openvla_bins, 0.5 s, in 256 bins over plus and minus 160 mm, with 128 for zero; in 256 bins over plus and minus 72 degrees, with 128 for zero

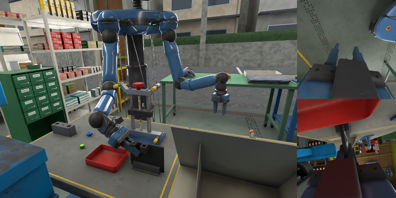R -44 218 667, 80 57 -16, 38 -30 87, 12. L 466 85 1050, 7 95 29, -71 -16 69, 44. Base. Camera 1231, -4 -95 -31

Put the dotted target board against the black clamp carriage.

126 101 120 128 128 128 1 128 128 128 128 128 128 119 128 128 128
